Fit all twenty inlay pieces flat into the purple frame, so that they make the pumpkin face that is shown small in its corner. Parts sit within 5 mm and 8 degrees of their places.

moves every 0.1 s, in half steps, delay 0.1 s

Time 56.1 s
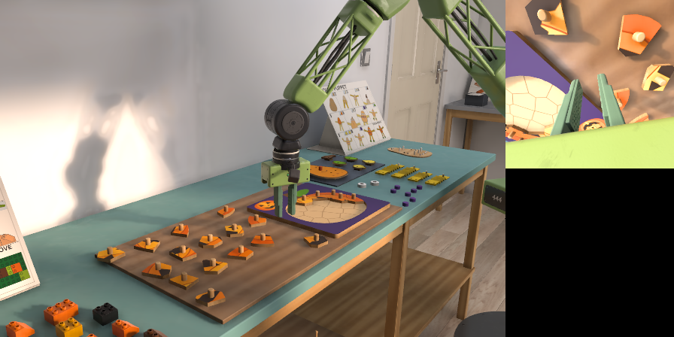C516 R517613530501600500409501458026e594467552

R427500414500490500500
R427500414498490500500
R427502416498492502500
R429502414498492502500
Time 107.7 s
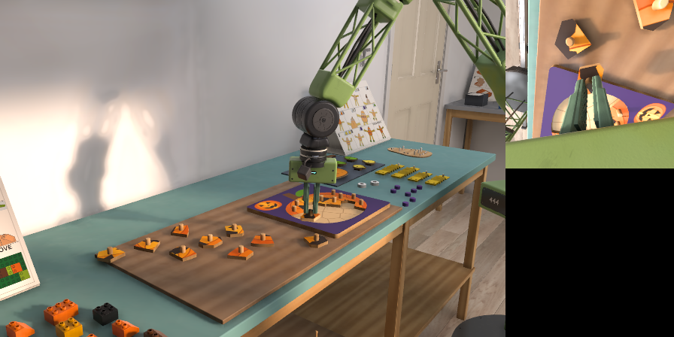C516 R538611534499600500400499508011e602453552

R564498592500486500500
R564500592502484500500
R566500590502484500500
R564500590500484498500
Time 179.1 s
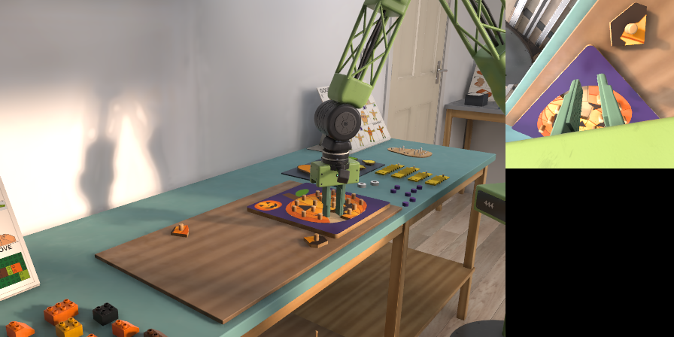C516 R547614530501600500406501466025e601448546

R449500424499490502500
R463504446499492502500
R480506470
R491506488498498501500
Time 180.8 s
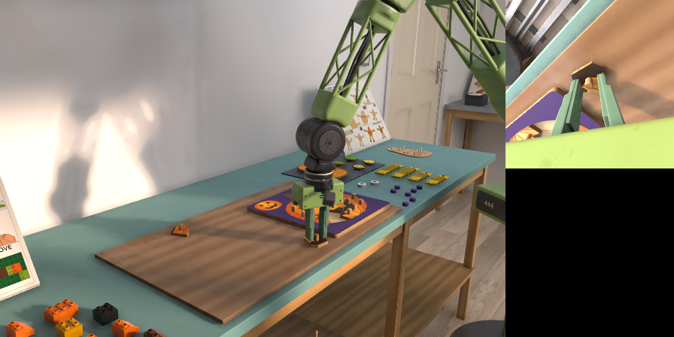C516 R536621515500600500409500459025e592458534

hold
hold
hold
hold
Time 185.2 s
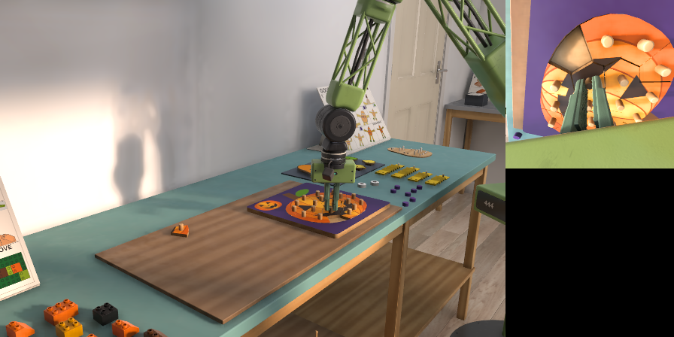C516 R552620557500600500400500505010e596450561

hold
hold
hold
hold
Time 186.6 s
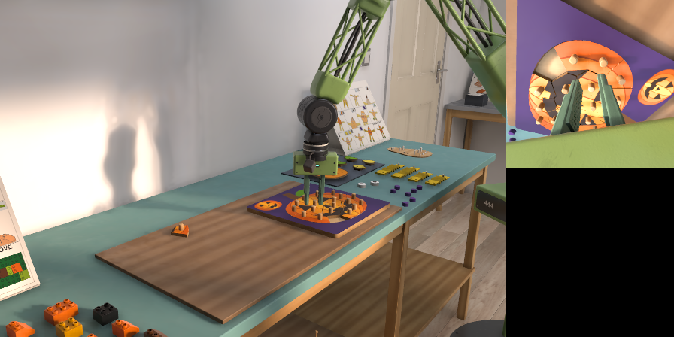C516 R537614553500600500400500504026e595450559

R391502471500498500500
R391502471
R393500470499498502500
R392500468
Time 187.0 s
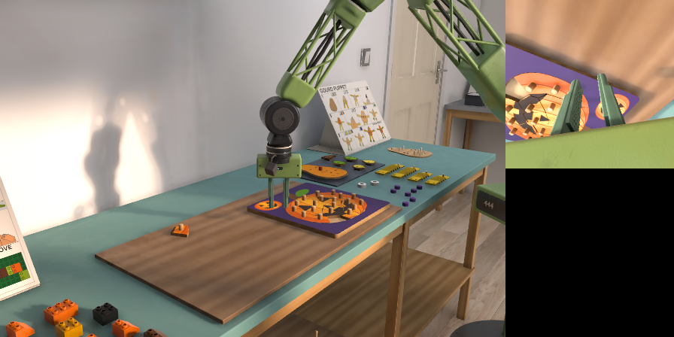C516 R513613546501600500400501503026e584460556

R393500470501498502500
R391502471501496502500
R391502471
R391502471
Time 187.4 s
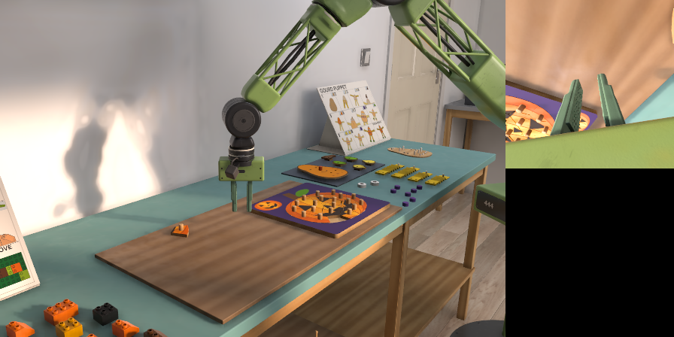C516 R489613540501600500400501501026e574472552

R391502471500498500500
R397502471
R407504475499498502500
R428504479
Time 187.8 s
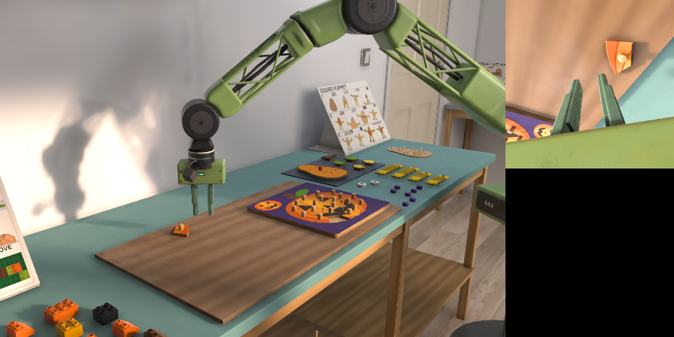C516 R466614533501600500400501500026e562489549

R456506489
R480506495
R493500498
hold
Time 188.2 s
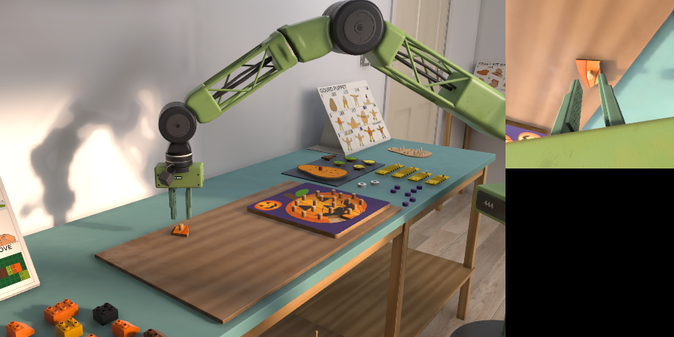C516 R455614530500600500400500499026e556498547

hold
hold
R501512502
R499522502
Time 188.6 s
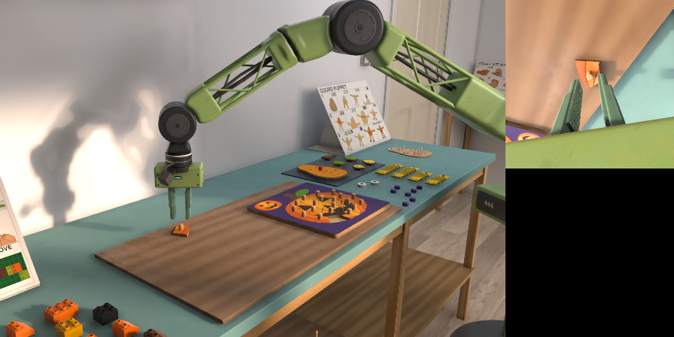C516 R455615530500600500400500499026e556498547

R498528501
R500524500
R500518500
R500510500
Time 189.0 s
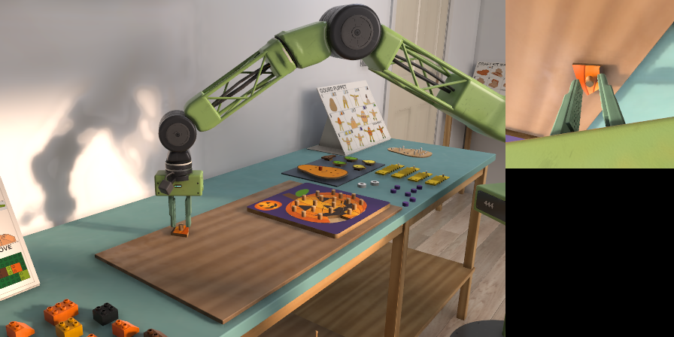C516 R455620530500600500400500499026e555501547

hold
hold
R498500501500500500483
hold
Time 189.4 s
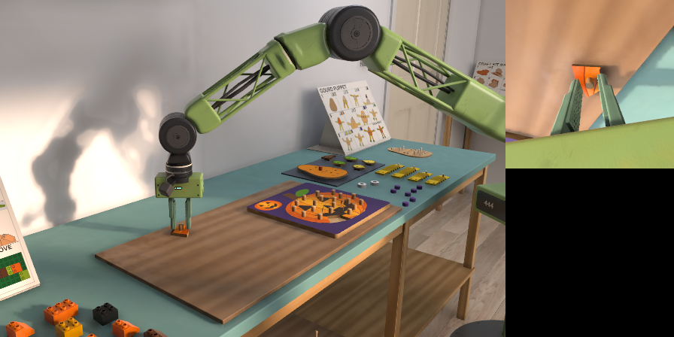C516 R455621530500600500400500499026e554501547

R500500500
hold
hold
hold
R500486500
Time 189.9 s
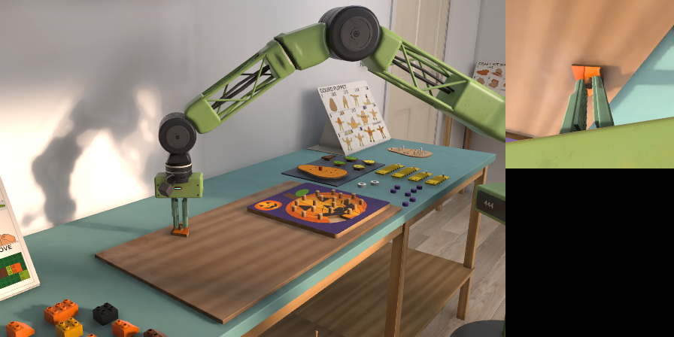C516 R455621530500600500400500499011e554501547

R502472501
R509460502500502500500
R519458503500508500500
R545468507500516500500
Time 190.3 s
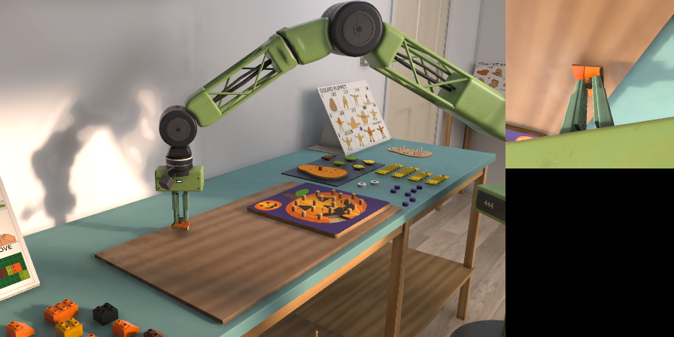C516 R455616531500600500400500500011e556498548

R571480510500524500500
R593492515500532500500
R604498516499538498500
R608498517499538498500
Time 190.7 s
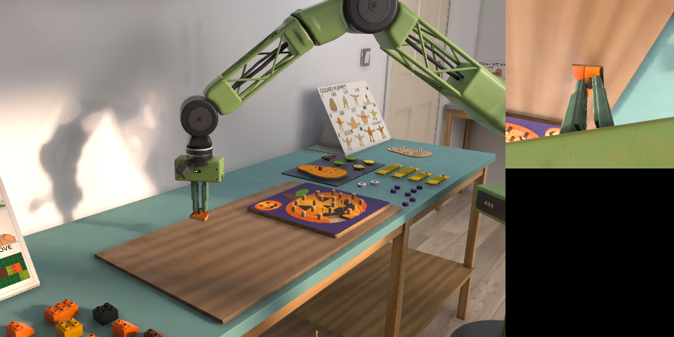C516 R470611533499600500402499517011e565484549

R610500517501538498500
R610498519502538499500
R610500517500538500500
R610500517499538498500
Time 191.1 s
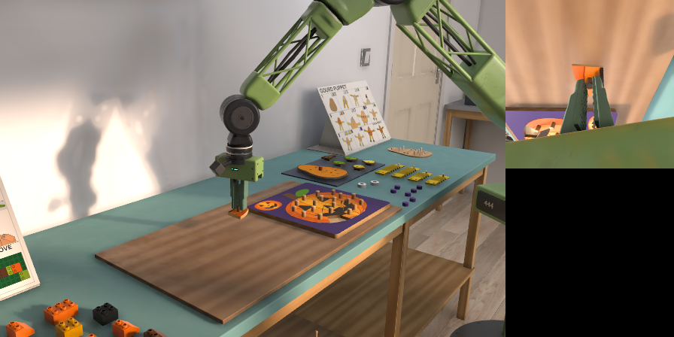C516 R494611537499600500411499545011e577468551

R608500517499538498500
R608498517499538498500
R610498519499538498500
R610500517499538498500
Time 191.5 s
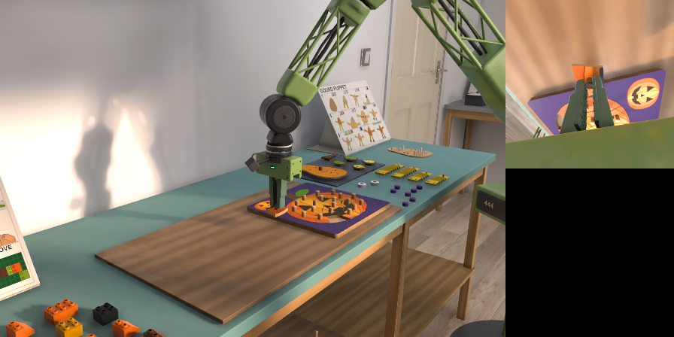C516 R518611540499600500428499569011e589457553

R608500517501538498500
R606500518501538498500
R599500515499536498500
R580502512499528498500
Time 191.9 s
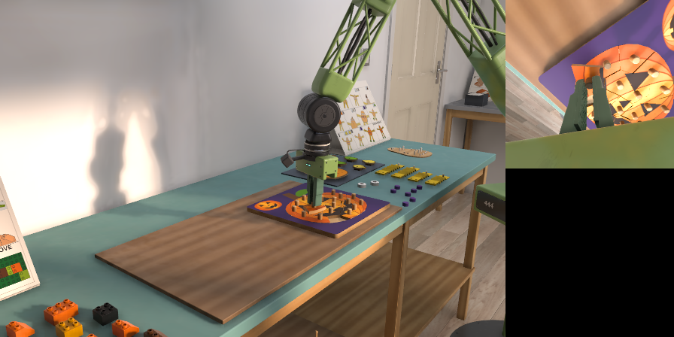C516 R544611545500600500454500589011e601446555

R554506509500518500500
R528518505500510500500
R509524502
R500524500
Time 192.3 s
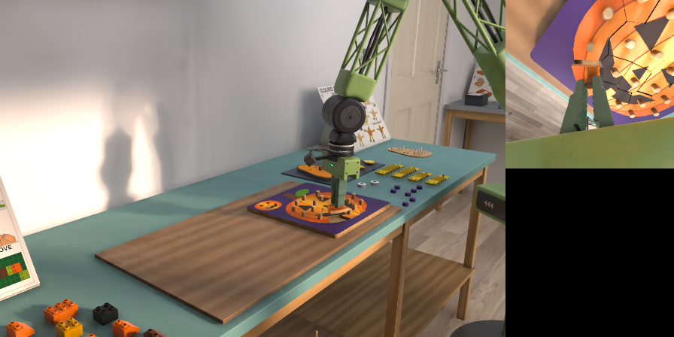C516 R554613546499600500465500594011e603445555

R500518500
R500512500
R500504500
hold
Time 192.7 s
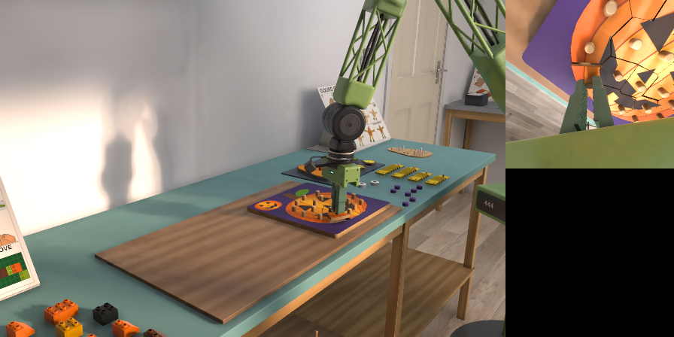C516 R554617546500600500465500594011e600447554

hold
hold
R501502498
R501506498
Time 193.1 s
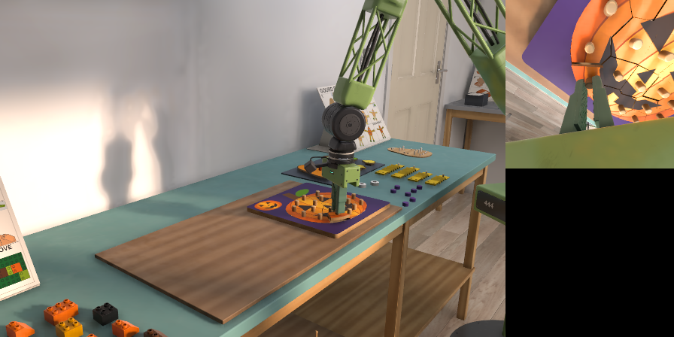C516 R555617546500600500465500594011e600447554

R500508500
R501510502
R500508500500498500500
R500506500
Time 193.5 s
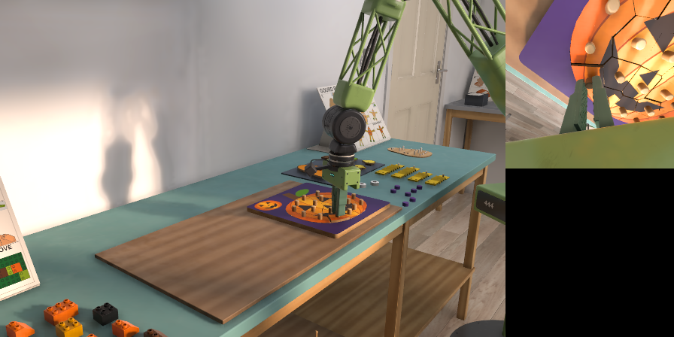C516 R555619546500600500464500593011e598449554

R500504500
R500504500
hold
hold
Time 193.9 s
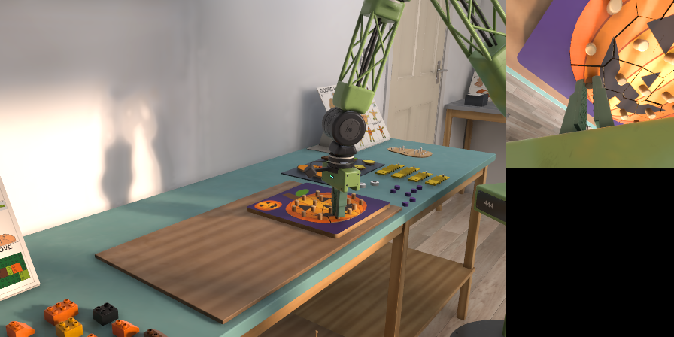C516 R555620546500600500464500593011e597449554

hold
R500500500500500500514
hold
hold
hold
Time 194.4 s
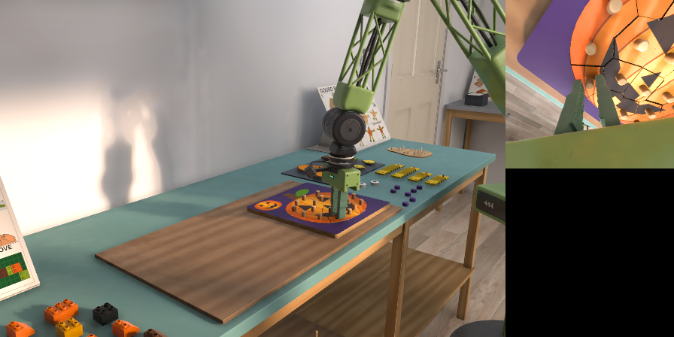C516 R555620546500600500464500593025e597449554

R500494500
R500482500
R503468503
R508454506
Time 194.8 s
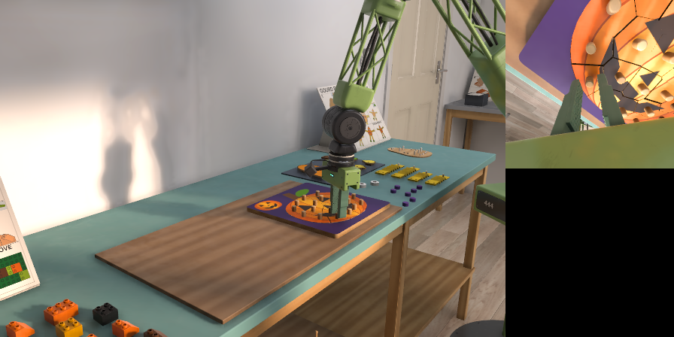C516 R555618546500600500464500593025e599448554

R516436514
R525422524
R533412533500500500540
R539406537499500498540
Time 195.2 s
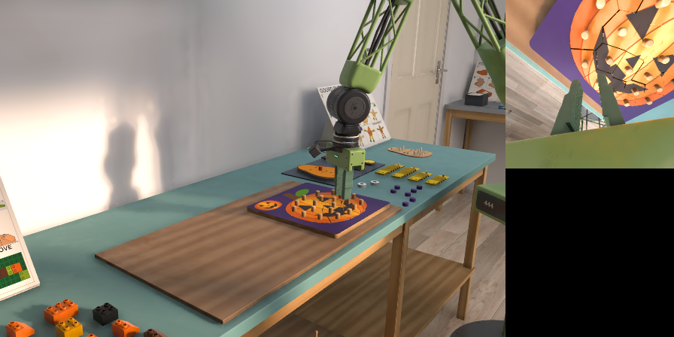C516 R558605549499600500464500593025e611439558

R541404539499500498540
R541404537502500499540
R538408535502500499540
R533414533499500498538
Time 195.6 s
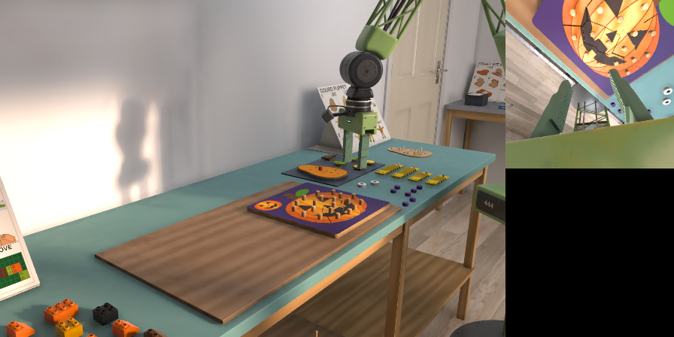C516 R567584558499600500464500593066e634426565

R525436524
R516462514
R506484507
hold
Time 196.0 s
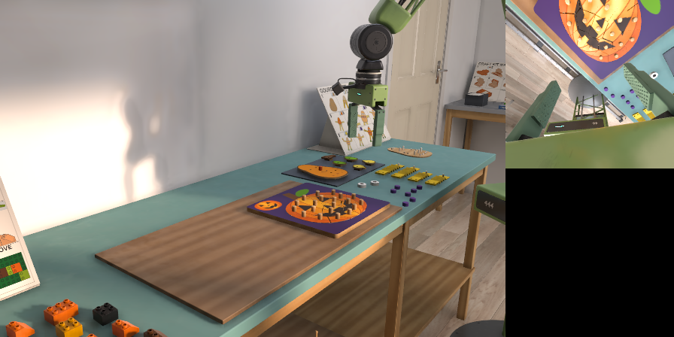C516 R573569563500600500464500593104e650420569

hold
hold
hold
hold
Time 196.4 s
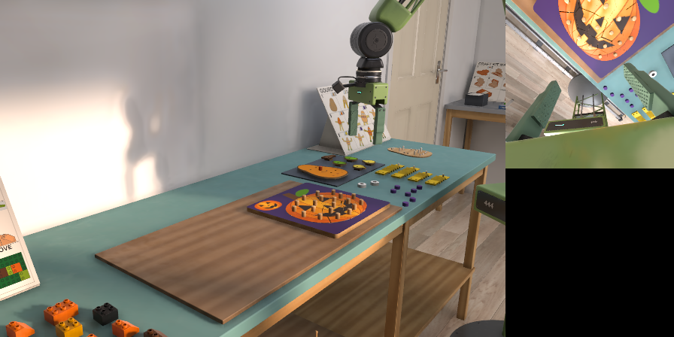C516 R573569563500600500464500593104e650420569

hold
hold
hold
hold
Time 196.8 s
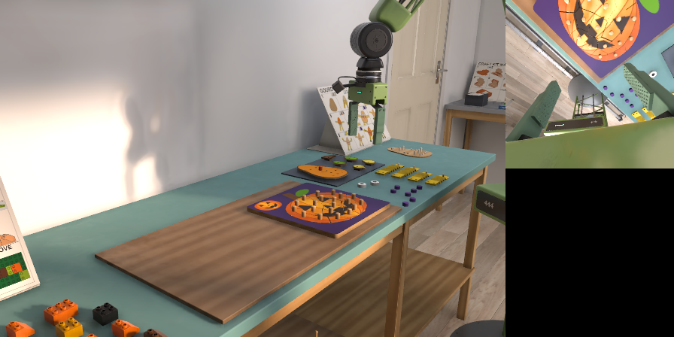C516 R573569563500600500464500593104e650420569

done
